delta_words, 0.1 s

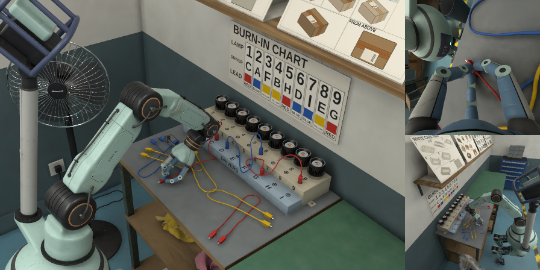R -135 1145 1360, -60 74 -31, 65 68 34, 6, tips 0 -7 144, 12 4 145, -12 4 145. Base. Camera 1161, 0 57 82, 100 0 0

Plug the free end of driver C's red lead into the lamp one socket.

R right 2 up 13 away 5 tipright 1 close 1t500514492i478490485m522490485 B500500500
